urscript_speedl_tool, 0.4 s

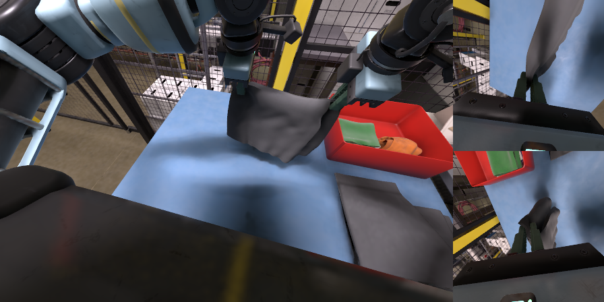R 257 220 297, 9 93 36, -22 37 -90, 10. L 40 220 359, 10 93 36, -23 37 -90, 9. Base. Head 14 54. Camera 503, 0 81 58, 100 0 0

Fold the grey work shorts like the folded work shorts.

speedl(in_tool([0.001, -0.070, -0.029, 0.00, 0.00, 0.00]), a=5) # right
rq_move(243) # right
speedl(in_tool([0.001, -0.070, -0.030, 0.00, 0.00, 0.00]), a=5) # left
rq_move(242) # left
set_base([0.000, 0.000, 0.000])
set_head([0.00, 0.00])
